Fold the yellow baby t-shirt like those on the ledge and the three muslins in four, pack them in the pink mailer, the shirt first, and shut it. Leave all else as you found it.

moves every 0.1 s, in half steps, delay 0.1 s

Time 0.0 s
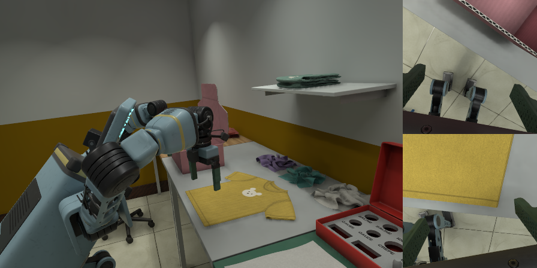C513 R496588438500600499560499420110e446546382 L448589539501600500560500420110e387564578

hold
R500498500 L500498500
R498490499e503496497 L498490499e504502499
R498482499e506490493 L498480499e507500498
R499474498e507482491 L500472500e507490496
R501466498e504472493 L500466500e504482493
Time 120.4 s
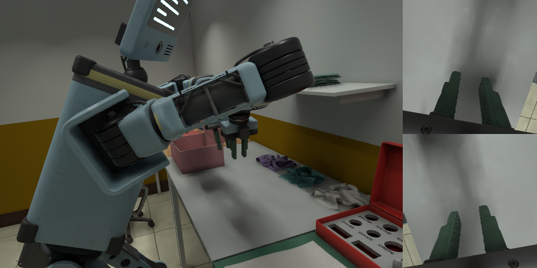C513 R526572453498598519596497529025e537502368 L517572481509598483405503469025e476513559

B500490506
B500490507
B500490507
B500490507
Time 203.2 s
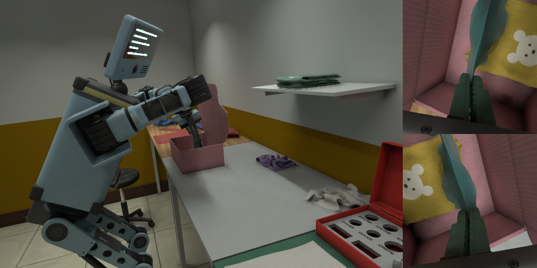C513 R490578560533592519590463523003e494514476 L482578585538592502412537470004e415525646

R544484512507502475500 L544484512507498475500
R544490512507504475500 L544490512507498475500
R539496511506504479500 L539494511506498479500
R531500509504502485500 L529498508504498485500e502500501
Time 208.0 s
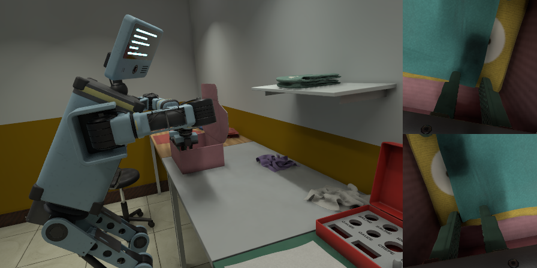C513 R473605555497600509596500528026e498534477 L465605581503600492404500471026e418536646

R498482499 L498480499
R500474500 L500474500
R500468500e499474498 L499470502
R501462498 L499462502
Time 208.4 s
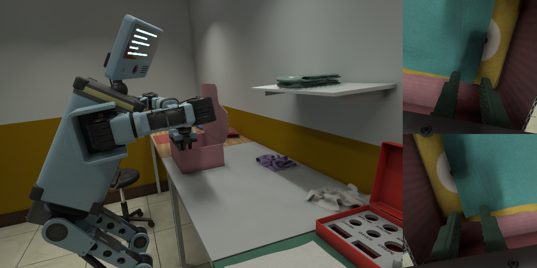C513 R473602555497600509596501528026e498533477 L465602580503600492404500471026e417535646

R501456498 L499456502
R501452498 L500452500e496474501
R503452497501500498505e499484498 L500452500500500500506e496472499
R508452486500500494500e500468485 L505452497503500497500e496484499
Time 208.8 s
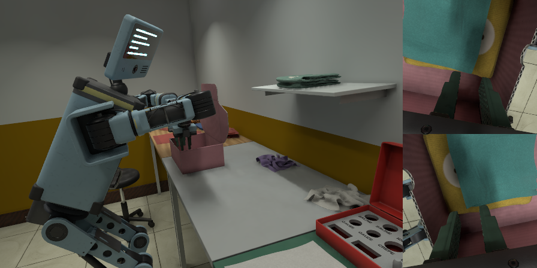C513 R473592554497600509596500528026e497527476 L465592581503600492404500471026e416530646

R514456473498500491509e501460475 L508456494504500493508e504474493
R521458454499500489500e504462455 L511460489507500491500e511470491
R530462438499500489504e506468440 L516460486507500490504
R537466427501502490500 L519466483507500491500
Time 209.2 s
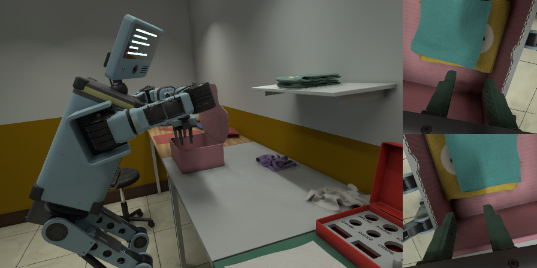C513 R476583549503600509596495528036e498520470 L467583580507600494404505471036e417525645

R537472427501502490500 L519472483506498493500
R533478434498500491500 L519480484504498493500
R526484445498500493500 L516484488504500495500
R515492469 L508492494
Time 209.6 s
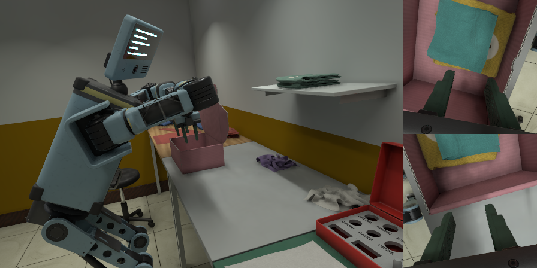C513 R483576534510599509595488527040e499515454 L471576576513599499405512471040e421521642

R505498489500500500503 L502498499501500498503
hold
hold
hold
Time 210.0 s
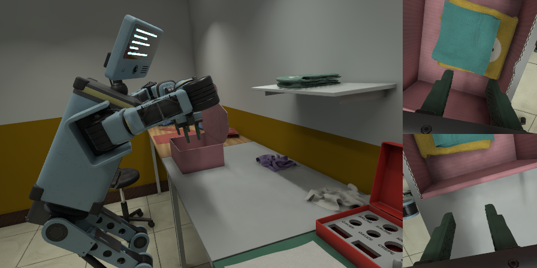C513 R485575530511599509595487527040e499515450 L472575575515599500405514471043e422520641

hold
hold
hold
hold
hold
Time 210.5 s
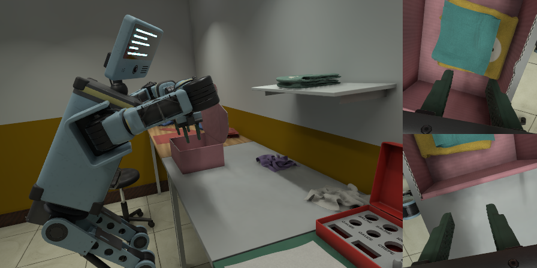C513 R485575530511599509595487527043e499515450 L472575575515599500405514471043e422520641

B501497499
B501494498
B502490496
B503487495
B504484494
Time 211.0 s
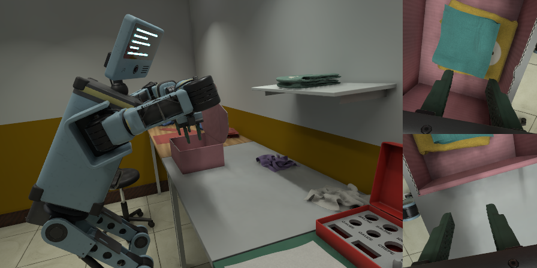C513 R486575527511599509595487527043e500515447 L473575573515599499405514472043e424520639

B504481493
B505478492
B505476491
B506473490
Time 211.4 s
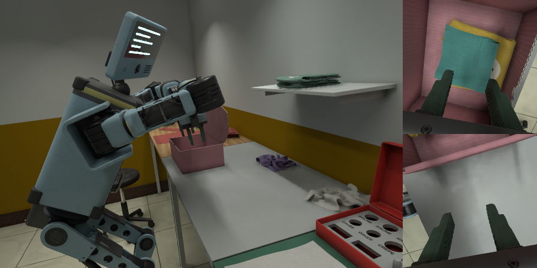C513 R491575518512599509596487525043e503515438 L479575564515599499405514474043e431520631

B506471489
B507469488
B507467488
B508465487
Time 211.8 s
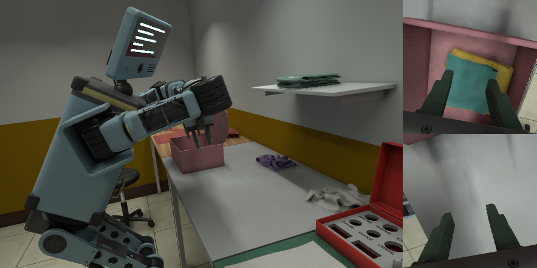C513 R497575503512599508597487522043e506515423 L487575549515599499404514477043e441520618

B508463486
B508462486
B508462486
B508461486
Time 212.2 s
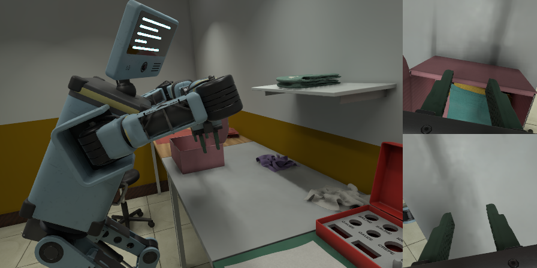C513 R505575484512599508598487518043e511515404 L496575531515599498403514481043e454520602

B509460485
B509460485
B509461485
B508461486
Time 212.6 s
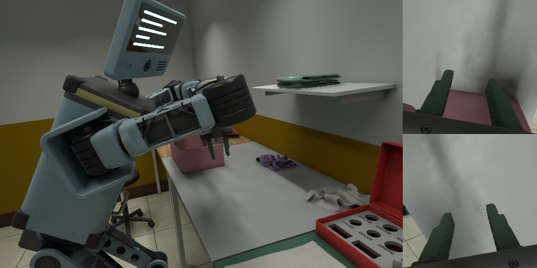C513 R512575463512599507598487513043e515515383 L506575510515599497402514485043e466520583

B508462486
B508463486
B508464486
B507465487
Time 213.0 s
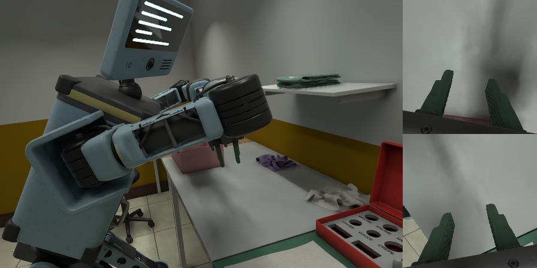C513 R518575443513599507599487509043e517515362 L514575490514599497402514489043e478520564

B507467488
B507469489
B506471489
B506473490
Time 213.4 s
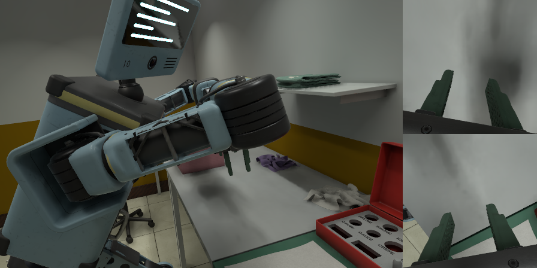C513 R523575425513599506599487505043e519515345 L520575472514599496401514493043e487520548

B505476491
B505479492
B504482493
B503485494
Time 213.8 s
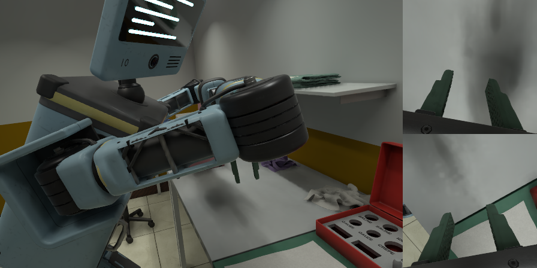C513 R526575412513599506599487503043e520515331 L524575459514599496401514496043e493520535

B503488496
B502491497
B501495498
hold
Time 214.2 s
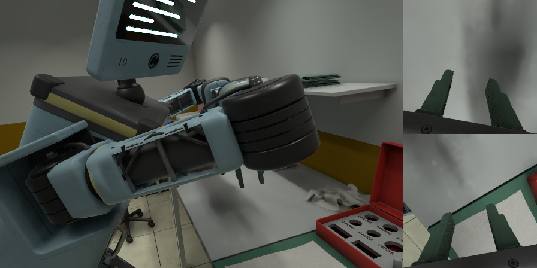C513 R528575405513599506599487501043e520515324 L527575452514599496401514497043e496520529

hold
hold
hold
hold
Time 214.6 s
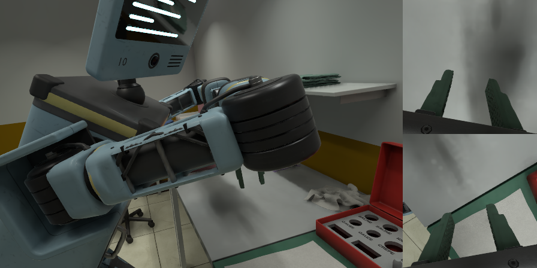C513 R528575404513599506599487501043e520515324 L527575452514599496401514497043e497520529

L507508498500496500500
L515516498499494502500
L522520496501492502500
L526522495501490502500
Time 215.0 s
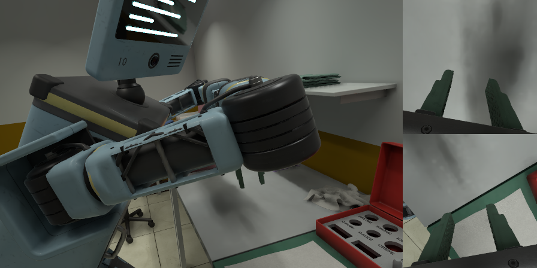C513 R528575404513599506599487501043e520515324 L528577452514599496401513495043e498521528

L530526496501488502500
L535530495501488502500
L538530496501486502500
L545532496501484502500
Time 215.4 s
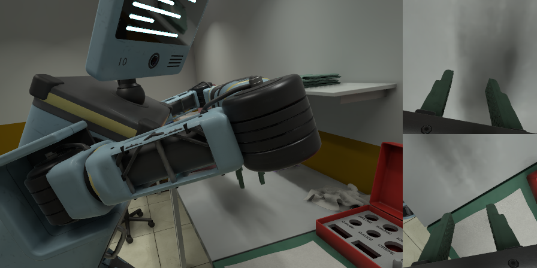C513 R528575404513599506599487501043e520515324 L535583451512599498402512487043e501523524

L549532495501484502500
L551534496501484502500e522512473
L555534497499482502500e522510473
L559534498499482502500
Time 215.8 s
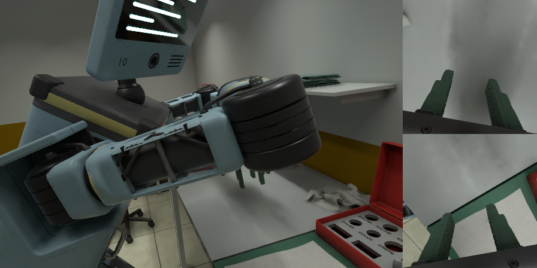C513 R528575404513599506599487501043e520515324 L545590450510600501404509475043e506527519

L561534496501484504500
L565532497501484504500
L571534497501482502500
L577534499499482502500
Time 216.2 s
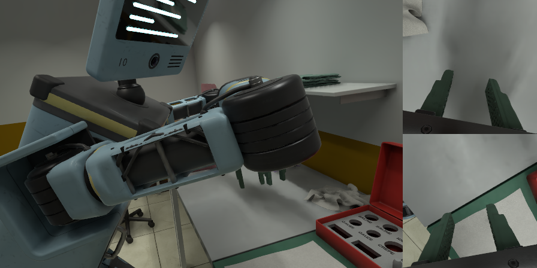C513 R528575404513599506599487501043e520515324 L558597450506600502407507463043e512531512

L581532500498484501500e524524451
L583528500498484501500e524518442
L572524501498484501500
L559522504498486501500
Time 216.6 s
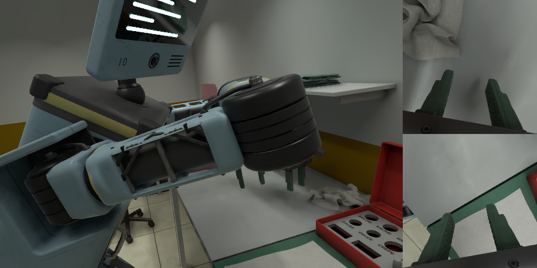C513 R528575404513599506599487501043e520515324 L575604450504600502413504451043e517536501

L542518505499488502500
L528510504499490502500
L518508503500492500500
L512506503500494500500
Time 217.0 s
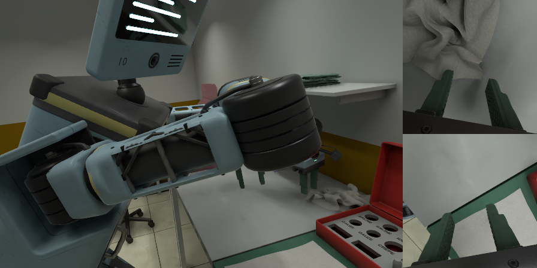C513 R528575404513599506599487501043e520515324 L585608451502600501418502444043e520540492

L507504504500496500500
L504502501
L502500501500498500500
hold
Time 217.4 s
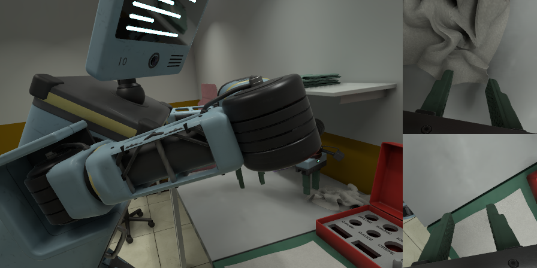C513 R528575404513599506599487501043e520515324 L587609451502600501419502441043e520541490

L500500500
hold
L500502500
L499516502500496500500
L501530504500492500500
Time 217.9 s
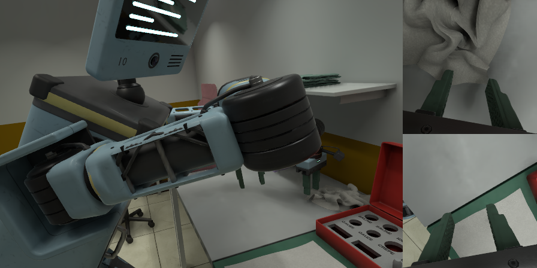C513 R528575404513599506599487501043e520515324 L587609451502600501420502440043e520541490

L501530504
L501522502500498500497
L499514502
L499510502
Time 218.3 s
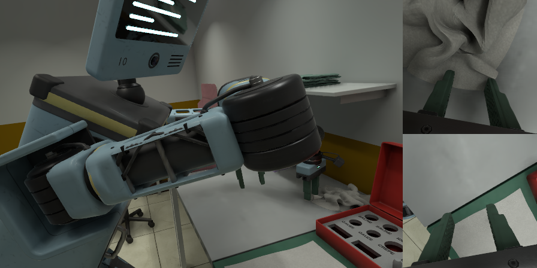C513 R528575404513599506599487501043e520515324 L587615452501600501422502437040e520544489

hold
hold
L500506500500500500497
hold
hold
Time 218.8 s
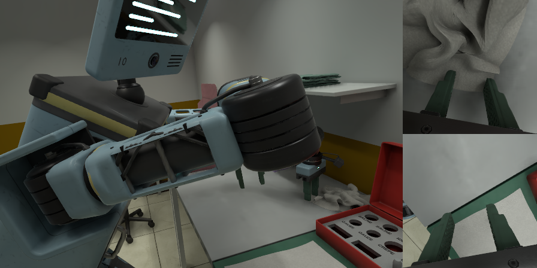C513 R528575404513599506599487501043e520515324 L587615452501600501422502437037e520545489

L499506502500500500495
hold
hold
L499506502502500499497
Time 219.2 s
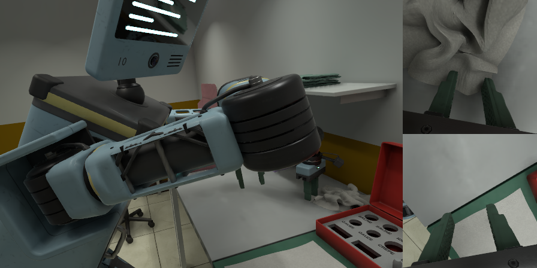C513 R528575404513599506599487501043e520515324 L587615452501600500422501437032e520545490

L499506502502500499497
hold
hold
L501506502500500500495
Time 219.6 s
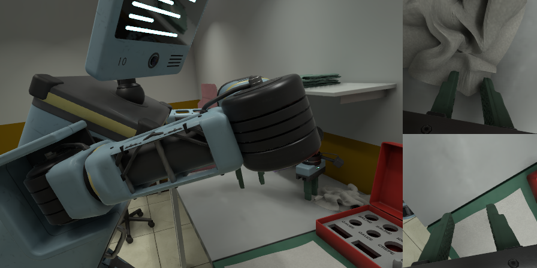C513 R528575404513599506599487501043e520515324 L587615452502600501422502437029e520545490

hold
hold
hold
L499506502502500501496
hold
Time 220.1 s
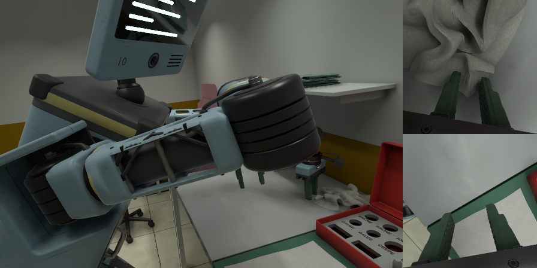C513 R528575404513599506599487501043e520515324 L587615452502600500422502437025e520545490

hold
hold
L499506502500500500496
hold
